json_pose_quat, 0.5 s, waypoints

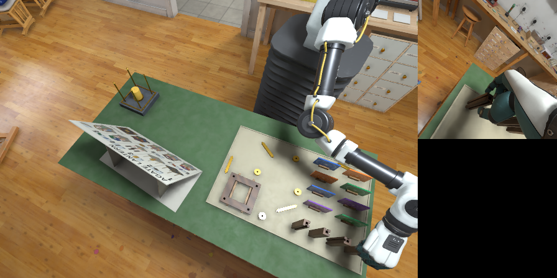R 441 -650 113, 0 0 -100, 22 -98 0, 20, tips 15 23 125, 15 71 126, 6 43 74, -10 40 66, -21 39 59. Base. Camera 86 -914 823, -31 35 -88, 79 61 -4
{"arm": {"position": [0.441, -0.650, 0.113], "rotation": [0.001, -0.994, -0.111, 0.001], "gripper": 0.020, "thumb": [0.015, 0.023, 0.125], "index": [0.015, 0.071, 0.126], "middle": [0.006, 0.043, 0.074], "ring": [-0.010, 0.040, 0.066], "little": [-0.021, 0.039, 0.059]}, "base": [0.000, 0.000, 0.000]}

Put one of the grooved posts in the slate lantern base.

{"arm": {"gripper": 0.000, "thumb": [0.015, 0.035, 0.125], "index": [0.015, 0.058, 0.126]}}
